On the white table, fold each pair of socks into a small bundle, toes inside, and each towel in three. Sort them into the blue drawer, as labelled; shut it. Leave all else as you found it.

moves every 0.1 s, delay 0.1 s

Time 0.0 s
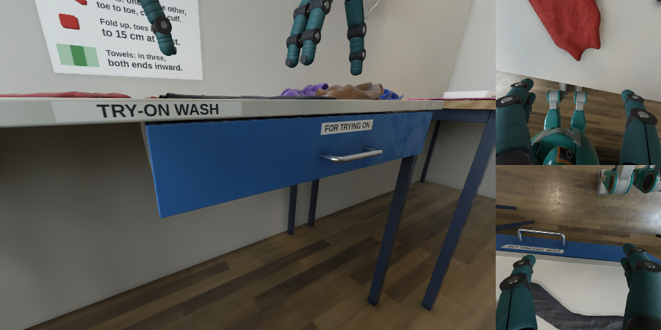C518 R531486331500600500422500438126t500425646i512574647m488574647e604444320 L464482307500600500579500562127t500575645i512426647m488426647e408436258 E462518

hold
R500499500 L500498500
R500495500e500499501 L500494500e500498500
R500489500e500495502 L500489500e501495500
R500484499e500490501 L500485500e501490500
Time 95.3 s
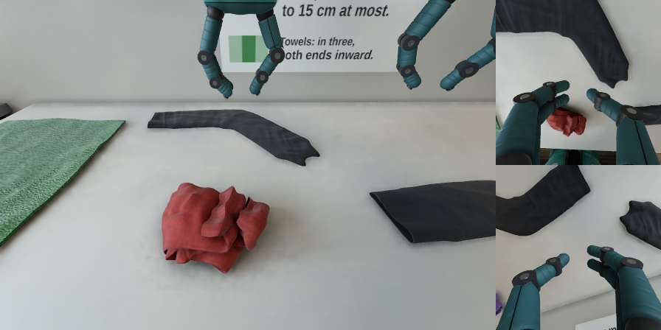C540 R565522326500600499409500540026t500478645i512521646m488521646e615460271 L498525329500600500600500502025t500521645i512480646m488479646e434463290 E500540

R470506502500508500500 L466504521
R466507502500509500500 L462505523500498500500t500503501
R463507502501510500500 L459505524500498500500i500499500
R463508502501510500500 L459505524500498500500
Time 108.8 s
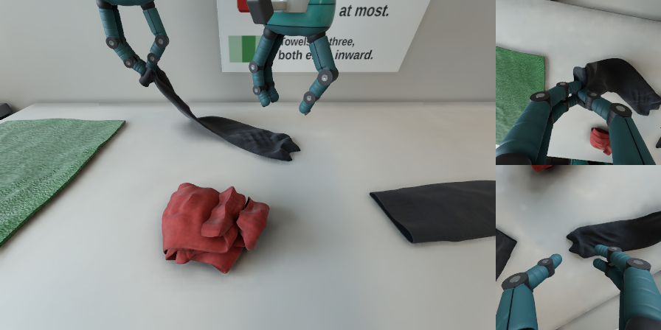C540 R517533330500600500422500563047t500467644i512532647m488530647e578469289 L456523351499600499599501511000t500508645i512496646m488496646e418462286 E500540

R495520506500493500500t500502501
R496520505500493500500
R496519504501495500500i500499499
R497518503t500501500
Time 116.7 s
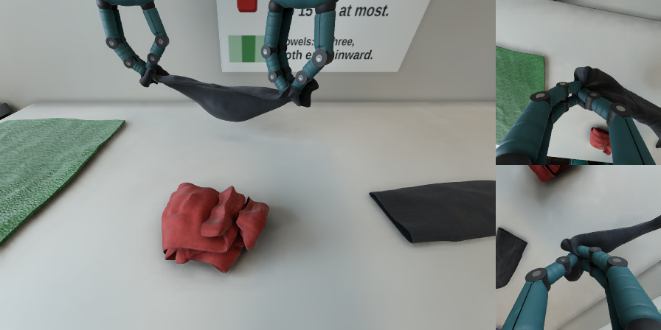C540 R519524328500600499429501570000t500491646i512505647m488506647e582465289 L456523351500600499599501511000t500508645i512496646m488496646e418462286 E500540

B495487500
B494484500
B493481500
B492478500
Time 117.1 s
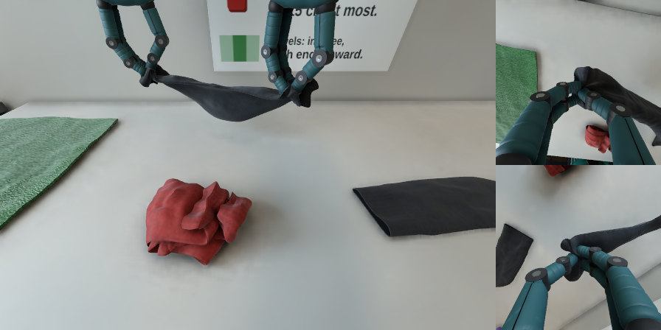C540 R519524328500600499429501570000t500491646i512505647m488506647e582465289 L456523351500600499599501511000t500508645i512496646m488496646e419462286 E500540

B490474500
B489472500
B489470500
B488468500
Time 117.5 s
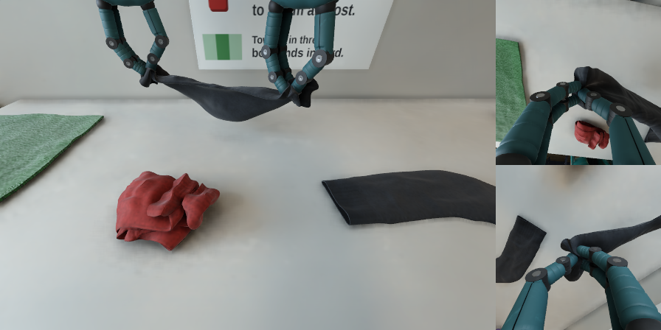C540 R519524328500600499429500570000t500491646i512505647m488506647e582465289 L456523351499600499599501511000t500508645i512496646m488496646e418463286 E500540

B487465500
B487464500
B486463500
B486462500
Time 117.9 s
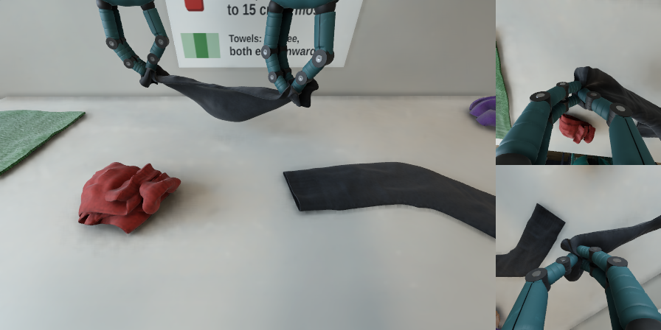C540 R519524328500600499429500570000t500491646i512505647m488506647e582465289 L456523351499600499599501511000t500508645i512496646m488496646e418462286 E500540

B486461500
B486461500
B485461500
B485461500
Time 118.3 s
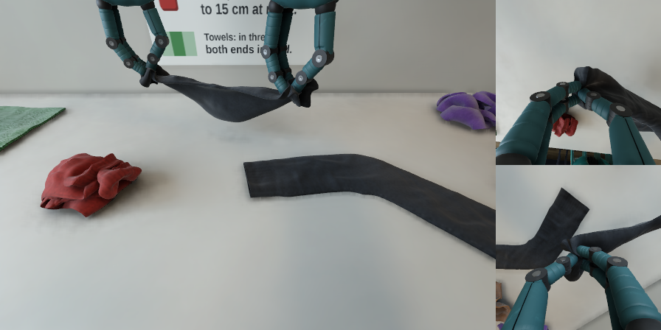C540 R519524328500600499429501570000t500491646i512505647m488506647e582465288 L456523351499600499599501511000t500508645i512496646m488496646e418462286 E500540

B486462500
B487464500
B487465500
B487466500
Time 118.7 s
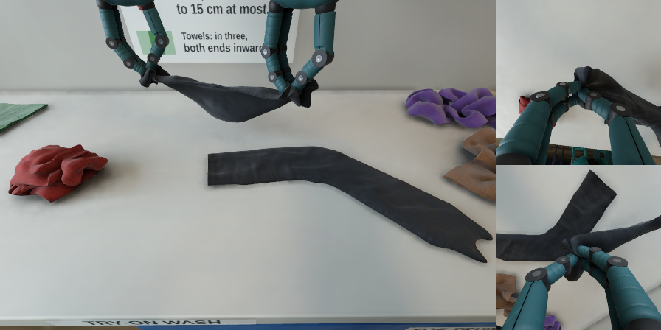C540 R519524328500600499429501570000t500491646i512505647m488506647e582465289 L456523351499600499599501511000t500508645i512496646m488496646e418462286 E500540

B488468499
B489470499
B490473500
B491476501
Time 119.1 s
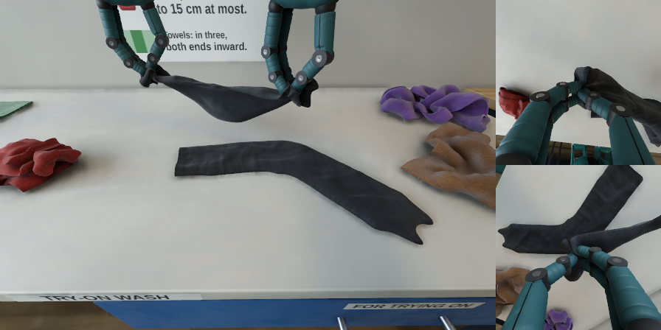C540 R519524328500600499429500570000t500491646i512505647m488506647e582465289 L456523351499600499599501511000t500508645i512496646m488496646e418462286 E500540

B492479500
B493482500
B494485500
B496488500
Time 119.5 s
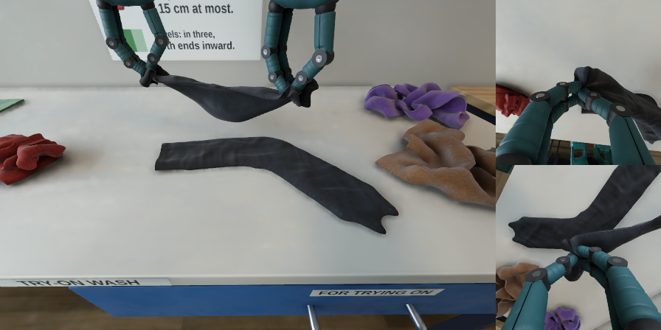C540 R519524328500600499429500570000t500491646i512505647m488506647e582465289 L456523351499600499599501511000t500508645i512496646m488496646e418463286 E500540

B497491500
hold
hold
hold
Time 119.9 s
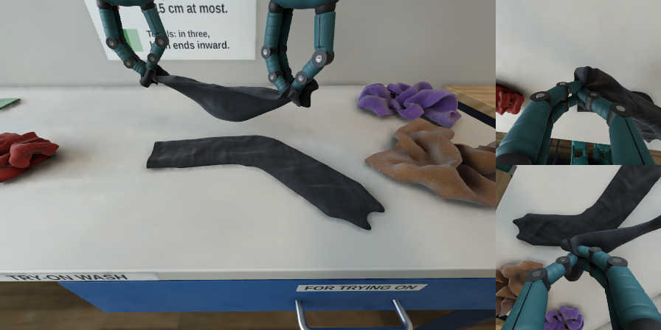C540 R519524328500600499429500570000t500491646i512505647m488506647e582465289 L456523351499600499599501511000t500508645i512496646m488496646e418463286 E500540

hold
hold
hold
hold
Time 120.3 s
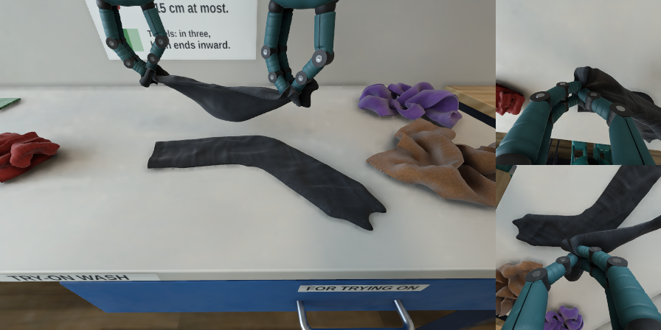C540 R519524328500600499429501570000t500491646i512505647m488506647e582465289 L456523351499600499599501511000t500508645i512496646m488496646e418463286 E500540

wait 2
R507500500 L507500500
R514500500 L513500500
R518500500500501500500 L516500500
R517501500 L516500500500499500500
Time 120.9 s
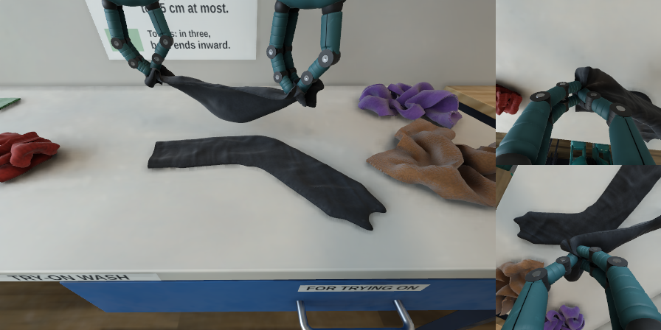C540 R523524328500600499429500570000t500491646i512505647m488506647e586465287 L459523351499600499599501511000t500508645i512496646m488496646e421463287 E500540

R516501500 L516501499
R516501499 L515502499
R516501499500501500500 L515502499
R516502499 L515502499501499500500
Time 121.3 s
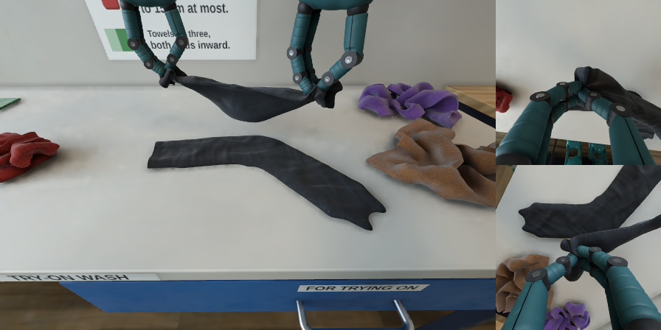C540 R530525327500600499429500571000t500491646i512505647m488506647e592466285 L466524350499600499599501512000t500508645i512496646m488496646e426463288 E500540

R515502499500501500500 L515502499
R515502499 L514502498
R513503498500501500500 L512503498500499499500
R511504498 L510504498
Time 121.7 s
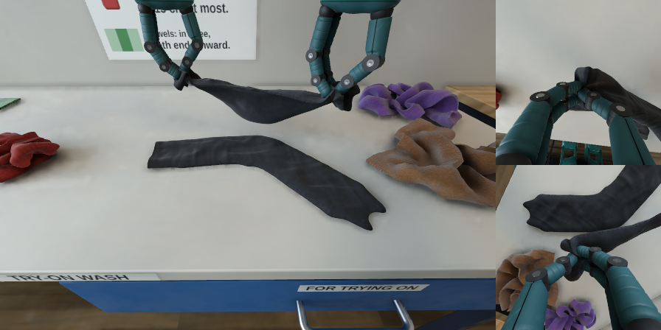C540 R537526327500600500430500572000t500491646i512505647m488506647e597466283 L472525350500600500599500513000t500508645i512496646m488496646e429464289 E500540

R508504497500501500500 L508505498
R506505497 L505506497500499500500
R502509496 L501509496
R499513495 L498513495
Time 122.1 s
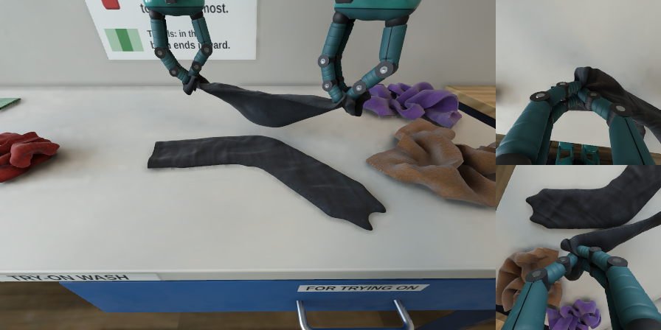C540 R540528326500600500431500573000t500491646i512505647m488506647e599467282 L476527348500600500599500514000t500508645i512496646m488496646e429465289 E500540

R497517493 L497517493
R497519492 L497520492
R497519491e502506499 L497519491
R496516490 L496516489
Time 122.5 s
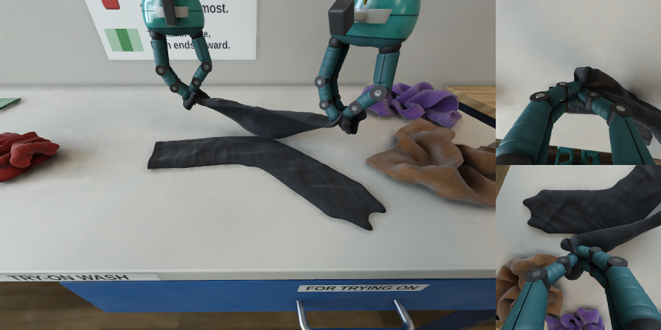C540 R539536322500600499431500573000t500491646i512505647m488506647e600471281 L474536345500600500599500514000t500508645i512496646m488496646e426469288 E500540

R496514488 L495514488
R496513487 L495513488
R496513487 L496512487
R495511488 L496511487
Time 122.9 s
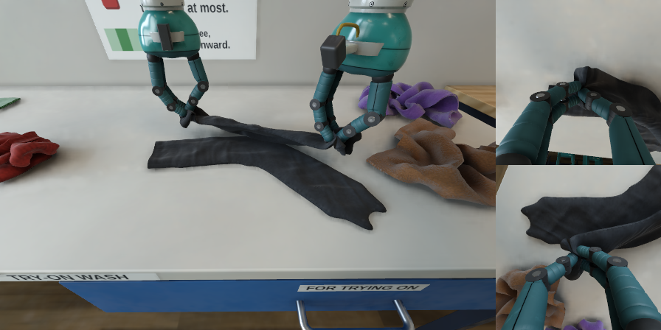C540 R537541317500600500431500573000t500491646i512505647m488506647e601474281 L473541340500600500599500514000t500508645i512496646m488496646e420471286 E500540

R495509488 L495510488
R496508488 L495508489
R497508489501501500500 L496508489
R497507490 L496507489
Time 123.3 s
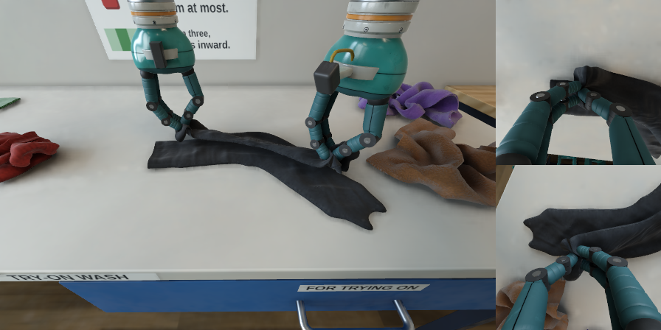C540 R535545312500600500431500573000t500491646i512505647m488506647e601476280 L471545335500600500599500514000t500508645i512496646m488496646e415473285 E500540

R497506490500500500500 L497506490
R496506490 L497505490
R496506490 L496505490
R497504491 L497505491
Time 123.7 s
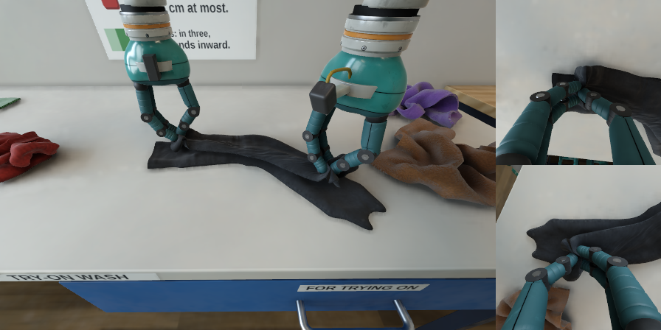C540 R533548307500600500431500573000t500491646i512505647m488506647e601478280 L469548330500600500599500514000t500508645i512496646m488496646e412474283 E500540

R497503491 L497504492
R498504492 L497503492
R498503495 L498502495
hold
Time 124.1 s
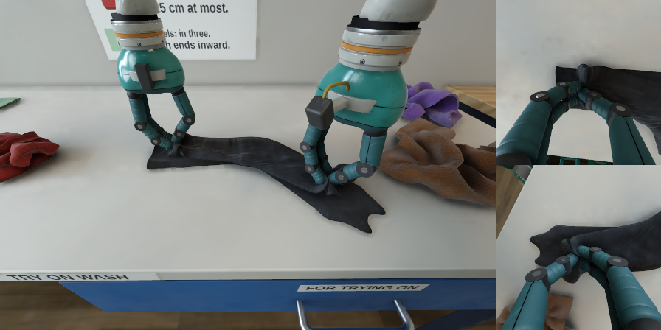C540 R532550304500600500431500573000t500491646i512505647m488506647e601479280 L468549327500600500599500514000t500508645i512496646m488496646e409474282 E500540

hold
hold
R500496500 L501497500
R499493501 L501493500
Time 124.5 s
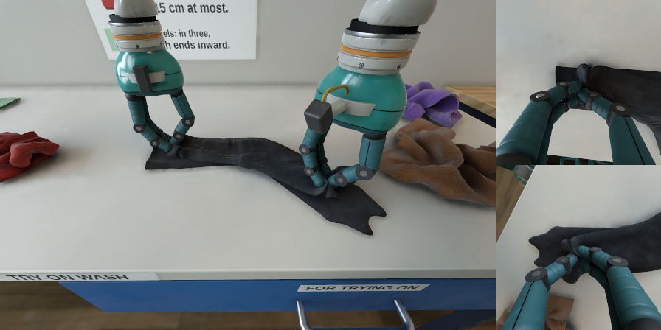C540 R532549304500600500431500573000t500491646i512505647m488506647e601479280 L468549327500600500599500514000t500508645i512496646m488496646e410474282 E500540

R499491502 L502491501
R499491502 L502491501
R499491501 L502491500
R499492501 L501492500
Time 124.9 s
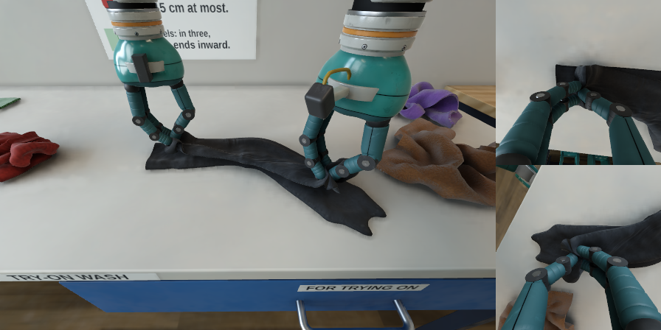C540 R532545305500600500431500573000t500491646i512505647m488506647e601477280 L469545327500600500599500514000t500508645i512496646m488496646e410472282 E500540

L501495500
hold
R501500500 L500500500
hold
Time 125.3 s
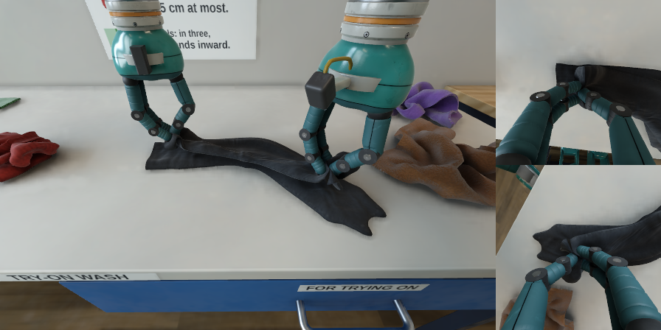C540 R532544305500600500431500573000t500491646i512505647m488506647e601476280 L469544327500600500599500514000t500508645i512496646m488496646e410472282 E500540

hold
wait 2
R501500499t500525486i500481490m500481490 L499500500t500477487i500517491m500517491
R502500498t500513492i500492495m500492495 L498500500t500488492i500507495m500507495
R503500497t500493498i500511499m500510499 L498500500t500507499i500489500m500489500
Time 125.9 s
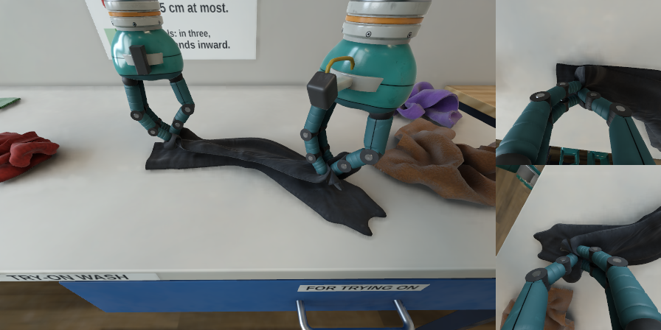C540 R532544304500600500431500573000t500491646i512506646m488506646e601476280 L468544327500600500599500514000t500508645i512496646m488496646e409471282 E500540

R502500497t500480500i500522500m500522500 L498500500t500519500i500481500m500482500
R502500497t500477500i500522500m500523500 L497500499t500522501i500477501m500478501
R503500497t500482501i500518501m500518501 Lt500516502m500482501
R503500497t500493500i500508500m500508500 L498500500t500506501m500490501
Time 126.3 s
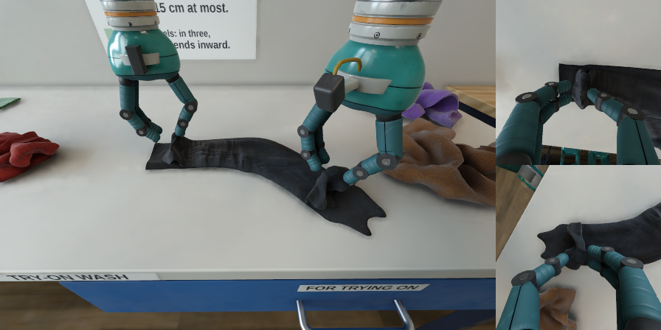C540 R533544303500600500431500573038t500471645i512526646m488527646e603476279 L468544327500600500599500514034t500527645i512476646m488477646e408471282 E500540

R502500497m500502500 L498500500i500497500m500496500
R502500497 L497500500
R503500497
R503500498 L498500499
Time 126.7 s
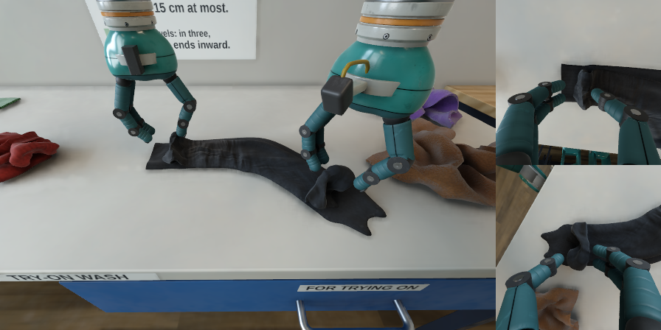C540 R534544302500600500431500573043t500469645i512529646m488529646e604476278 L467544327500600500599500515039t500528646i512473646m488473647e408471281 E500540

R502500498 L498500499
R501500498
hold
hold
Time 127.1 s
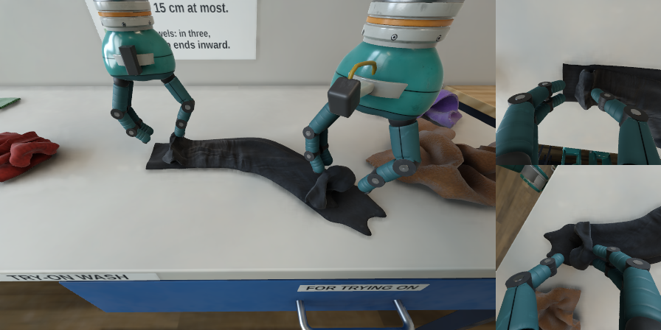C540 R535544301500600500431500573043t500469645i512529646m488529646e605476278 L466544326500600500599500514039t500528646i512473646m488473646e407471281 E500540

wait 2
R498500499t500491500i500509500m500509500 L501501499
R497501498 L503503499
R497502498t500493500 L503504499
R499503499t500497500 L502504499
R500504499 L501505499
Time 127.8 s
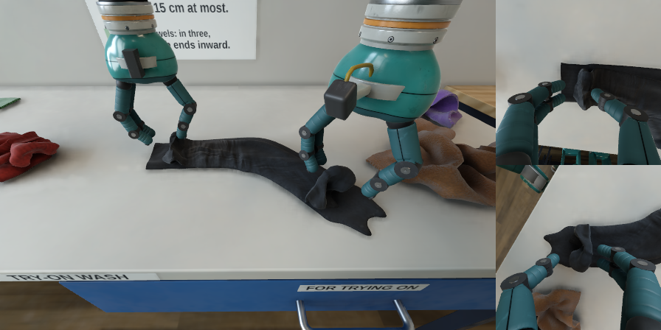C540 R534545300500600500431500573059t500462645i512537647m488537646e604476278 L467545326500600500599500515039t500528646i512473646m488473646e408472281 E500540

R500506499 L500507499
R500507499 L500507499
R500508499 L500507500
R500508499 L500507500
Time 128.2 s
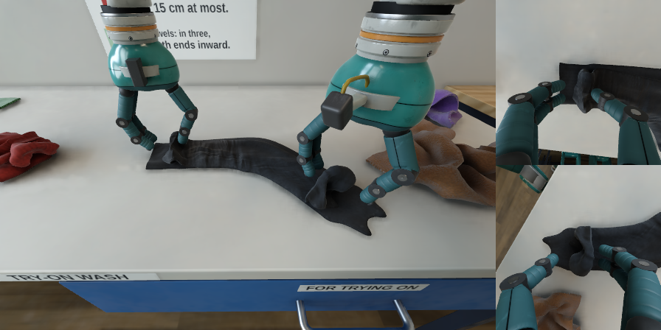C540 R534547300500600500431500573060t500461645i512538646m488538646e604478278 L467548326500600500599500514039t500528646i512473646m488473646e408474281 E500540

R500508499 L500507500
R501508500 L500506500
R501507500 L500505500
L500503500
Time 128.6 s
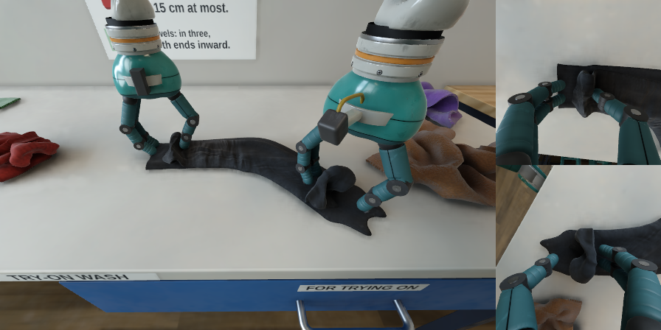C540 R534551300500600500431500573060t500461645i512538646m488538646e604480278 L467550326500600500599500515039t500528646i512473646m488473646e409475281 E500540

R500501500
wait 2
R500501500 L500501500
R500502500 L500502500
R500502500 L500503500
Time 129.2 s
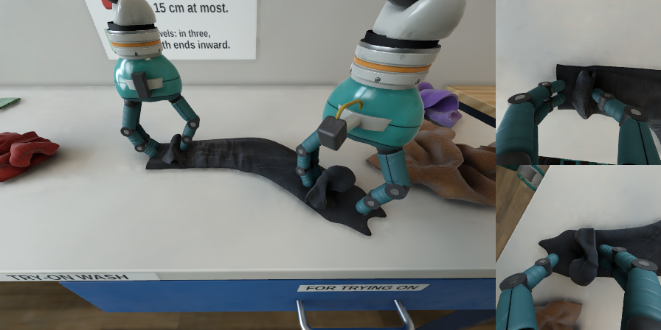C540 R534552300500600500431500573060t500461645i512538646m488538646e604480278 L467551326500600500599500515039t500528646i512473646m488473646e409475281 E500540

R500502500 L500503500
R500503500 L500503500
R500503500 L499503500
R500503500 L499503500
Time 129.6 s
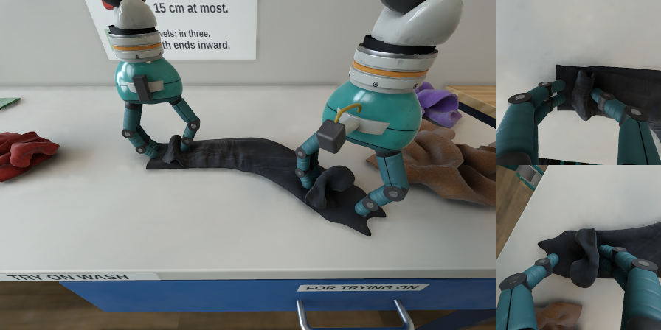C540 R534553300500600500431500573060t500461645i512538646m488538646e604481278 L467552326501600500599499514038t500528646i512473646m488473646e409476281 E500540

R500503500
Lt500501499
Rm500500501 L499503500500500501500
Ri500501501 Lt500501500
hold
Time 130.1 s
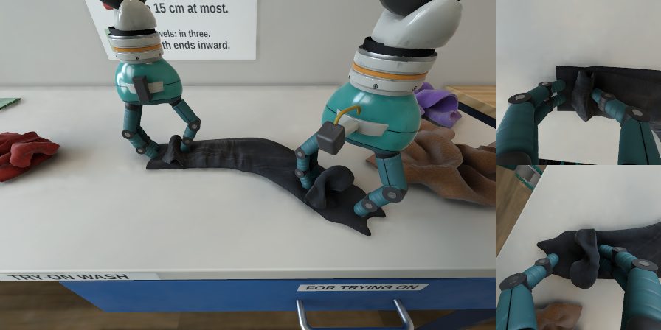C540 R534553300499600501431499573059t500461646i512537646m488538647e604481278 L467552326500600500599500514039t500528645i512473646m488473646e409476281 E500540

Rm500501501 Lt500500501
Rt500505500i500495500m500495500 L500502500t500496500i500504500m500504500
R499502501 L501502500
R498502502t500505500i500495500m500495500 L502503500t500496500i500504500m500504500
Rt500505500i500495500m500495500 L502502500t500496500i500504500m500504500
R499502501t500505500i500495500m500495500 L502502500i500504500m500504500
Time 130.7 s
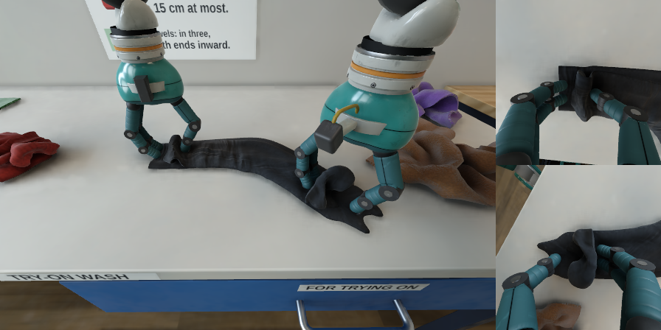C540 R534553301499600501431499573051t500466646i512534646m488534646e603481278 L468552326500600500599500514032t500525645i512477646m488476646e409476282 E500540

R499502501t500505500m500495500 L502502501t500497500i500504500m500504500
R499502502t500505500i500495500m500495500 L502502501t500497500i500504500m500504500
R499502502t500505500m500495500 L502502500t500497501i500504501m500504501
R499502501t500505500i500496500m500495500 L502502500t500497501i500504500m500504500
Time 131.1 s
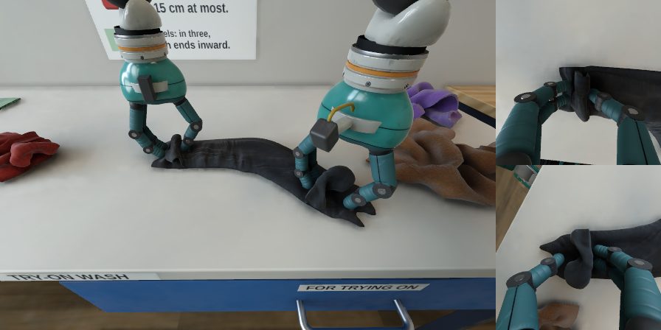C540 R533553301499600501431499573041t500471646i512529646m488529646e602481279 L469552326500600500599500514024t500521645i512481646m488481646e410476282 E500540

R499502501t500505500i500496500m500495500 Lt500497501i500505500m500505500
R499502502t500505500i500496501 L502503500t500496501i500505500m500505500
R499502502t500505500i500496501m500496501 L502503500t500496500i500505500m500505500
R499503502t500505500i500496501m500496501 L501503500t500496500i500505500m500505500
